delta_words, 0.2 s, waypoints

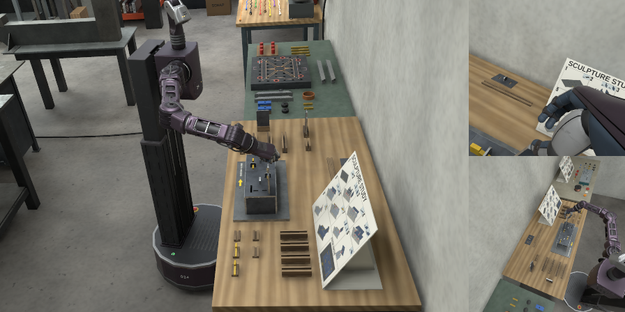R 56 999 1457, 11 92 38, 99 -9 -8, 22, tips 13 22 104, 20 57 105, 5 57 105, -8 34 54, -18 32 48. Base. Camera 1246, -4 56 83, 100 7 0

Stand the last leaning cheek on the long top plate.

R right 18 up 23 away 47 ccw 1 tipleft 1 close 1t500501501i500500500m500500500r500500501l500500501 B500500500
